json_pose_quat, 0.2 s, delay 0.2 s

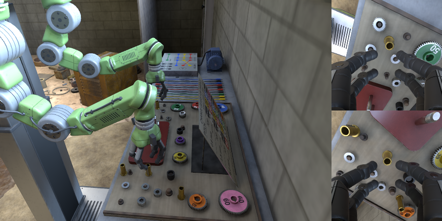R 481 -198 95, 0 0 -100, 76 65 0, 29, tips 18 -23 147, 18 22 146, -18 22 146, -18 -23 146. L 442 259 95, 0 -1 -100, 93 37 0, 30, tips 18 23 147, 18 -23 147, -18 -23 147, -18 23 147. Base. Camera 625 -765 656, -11 84 -53, 99 11 -4
{"right": {"position": [0.481, -0.198, 0.095], "rotation": [0.000, 0.418, 0.908, -0.002], "gripper": 0.029, "thumb": [0.018, -0.023, 0.147], "index": [0.018, 0.022, 0.146], "middle": [-0.018, 0.022, 0.146], "ring": [-0.018, -0.023, 0.146]}, "left": {"position": [0.442, 0.259, 0.095], "rotation": [0.003, 0.563, 0.827, -0.003], "gripper": 0.030, "thumb": [0.018, 0.023, 0.147], "index": [0.018, -0.023, 0.147], "middle": [-0.018, -0.023, 0.147], "ring": [-0.018, 0.023, 0.147]}, "base": [0.000, 0.000, 0.000]}

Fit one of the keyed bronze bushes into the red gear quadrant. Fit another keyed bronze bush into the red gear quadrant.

{"right": {"position": [0.484, -0.199, 0.091], "rotation": [0.001, 0.424, 0.906, -0.002], "index": [0.018, 0.023, 0.147], "middle": [-0.018, 0.023, 0.147], "ring": [-0.018, -0.023, 0.147]}, "left": {"position": [0.443, 0.262, 0.092], "rotation": [0.001, 0.576, 0.817, -0.001]}}
